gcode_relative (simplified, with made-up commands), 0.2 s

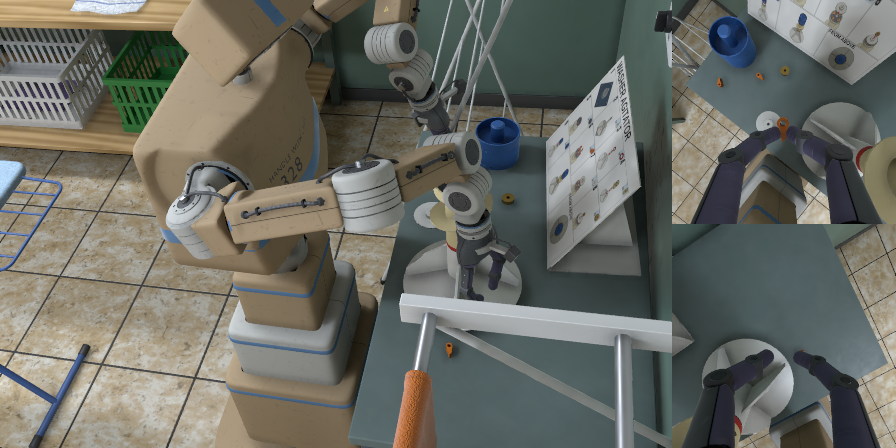R 469 -147 196, 15 -10 -98, -54 -84 1, 22, tips 0 -20 146, 0 19 146. L 355 178 254, 24 20 -95, 65 -76 0, 4, tips 0 10 146, 0 -10 146. Base. Camera 542 -1032 1325, -25 65 -72, 97 23 -13

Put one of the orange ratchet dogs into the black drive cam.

T1 G91 G1 X3.8 Y-2.4 Z-44.0 A2.2 B2.9 C-13.3 S22.1
T2 G91 G1 X3.7 Y-28.1 Z31.5 A0.3 B-0.1 C-11.4 S0.0
